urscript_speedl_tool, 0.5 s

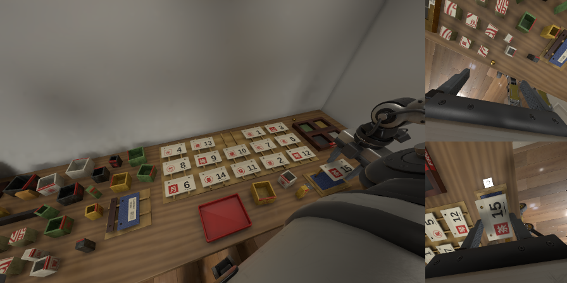R 408 403 283, 0 100 0, 31 0 -95, 57. L -401 332 -20, 0 100 0, 86 0 52, 110. Base. Head -31 45. Camera 486, 0 71 71, 100 0 0

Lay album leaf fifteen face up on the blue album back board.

speedl(in_tool([-0.003, -0.003, 0.015, 0.00, 0.00, -0.01]), a=5) # right
rq_move(130) # right
speedl(in_tool([0.000, 0.000, 0.000, 0.00, 0.00, 0.00]), a=5) # left
rq_move(0) # left
set_base([0.000, 0.000, 0.000])
set_head([0.00, 0.00])
